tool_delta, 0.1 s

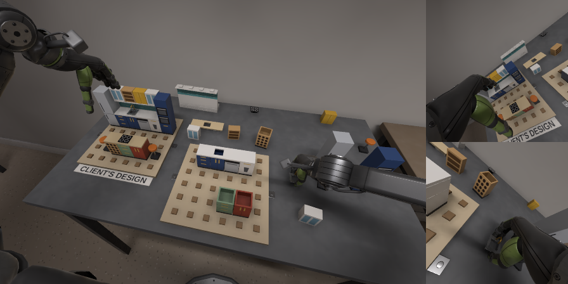R 291 558 349, 0 100 0, 22 0 98, 34, tips 15 22 125, 23 71 126, 6 71 125, -10 41 61, -21 40 55. L -296 284 432, 0 100 -1, -19 -1 -98, 96, tips 15 12 123, 21 -106 124, 4 -106 125, -13 -107 122, -28 -104 102. Base. Head 12 47. Camera 580, 0 73 68, 100 0 0

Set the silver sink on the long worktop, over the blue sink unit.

R500500494500500500486t500507499i500496499m500497499r500500498l500500500 L500500500 B500500500
